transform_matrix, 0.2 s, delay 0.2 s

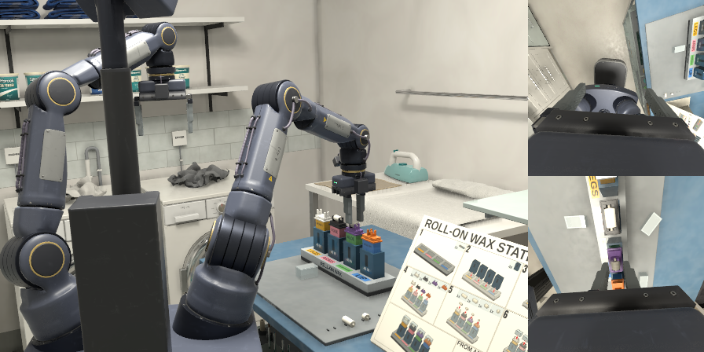R 414 -540 183, 1 -1 -100, 34 -94 1, 26. L 374 -55 457, 0 0 -100, 0 -100 0, 110. Base. Camera -1096 -148 622, 98 -10 -20, -11 -99 -4
right matrix: 0.941 0.339 0.005 0.414 0.339 -0.941 -0.007 -0.540 0.002 0.009 -1.000 0.183; gripper: 0.026
left matrix: 1.000 0.000 -0.002 0.374 0.000 -1.000 0.002 -0.055 -0.002 -0.002 -1.000 0.457; gripper: 0.110
base: 0.000 0.000 0.000

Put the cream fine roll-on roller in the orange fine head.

right matrix: 0.941 0.339 0.005 0.406 0.339 -0.941 -0.007 -0.539 0.002 0.008 -1.000 0.204
left matrix: 1.000 0.000 -0.001 0.374 0.000 -1.000 0.002 -0.055 -0.001 -0.002 -1.000 0.457
